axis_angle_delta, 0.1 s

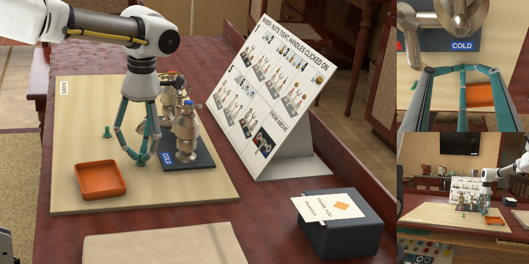R 544 -372 35, 0 0 -100, -57 -82 0, 6, tips 0 -10 199, 8 5 199, -8 4 199. Base. Camera 298 -1375 626, 31 83 -45, 94 -33 6

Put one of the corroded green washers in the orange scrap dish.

position: 0.0 0.0 0.0; gripper: 0.0; thumb: 0.0 0.4 -0.1; index: -0.7 -0.4 -0.2; middle: 0.6 -0.4 -0.2
base: 0.0 0.0 0.0
